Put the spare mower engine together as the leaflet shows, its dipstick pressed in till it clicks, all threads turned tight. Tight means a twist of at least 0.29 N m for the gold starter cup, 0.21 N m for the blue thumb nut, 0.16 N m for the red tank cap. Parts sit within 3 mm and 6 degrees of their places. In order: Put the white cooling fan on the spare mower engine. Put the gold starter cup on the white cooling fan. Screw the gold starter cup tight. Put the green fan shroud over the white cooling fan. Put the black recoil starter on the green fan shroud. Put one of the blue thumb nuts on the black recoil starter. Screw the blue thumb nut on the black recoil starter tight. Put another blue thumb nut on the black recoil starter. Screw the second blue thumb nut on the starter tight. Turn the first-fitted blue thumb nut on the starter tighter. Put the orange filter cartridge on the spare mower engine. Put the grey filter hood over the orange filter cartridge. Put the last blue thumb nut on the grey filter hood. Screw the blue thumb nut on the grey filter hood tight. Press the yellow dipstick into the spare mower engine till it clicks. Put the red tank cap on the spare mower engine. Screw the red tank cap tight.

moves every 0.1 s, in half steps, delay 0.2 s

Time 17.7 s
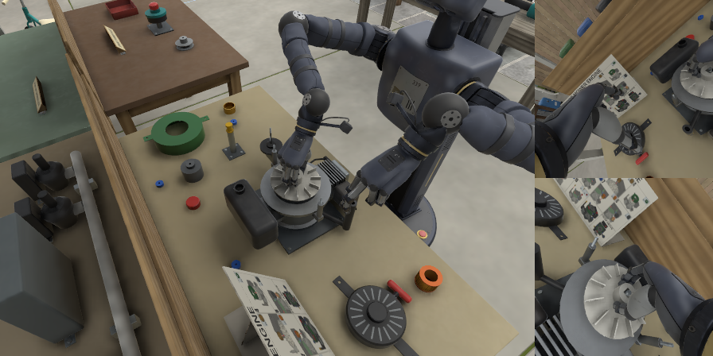C550 R513678405498600499444498417031t516524624i524568625m506571625r490543556l478542551e514615504 L548640359500600500591501542096t515512623i523394624m506394625r490460566l479461560e644616348

R497500504t499500500i500499500m500499500
R497500504t500498500i500501500m500501500
Rt500497500i500503500m500502500
R497500504t500497500i500504500m500504500
Rt499493500i500508500m500507500r500499502l500499501
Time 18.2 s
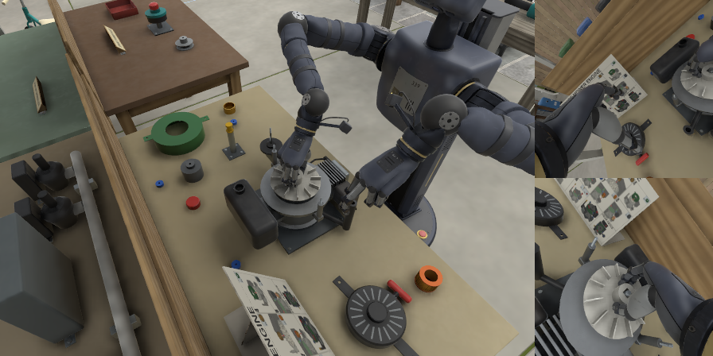C550 R513678405498600500444499417035t516521624i524570625m506573625r490543556l478542551e514614505 L547641358500600500591500542096t515512623i523394624m506394625r490460566l479461560e644616348

Ri499508500m500507500r501496503l500500503
Ri500506500m500504500r500499505l500499503
Ri500502500m500502500r500499503l501498506
Rt500508500i500494500m500495500r500500507l501498506
Rt500513500i500488500m500489500r500499506
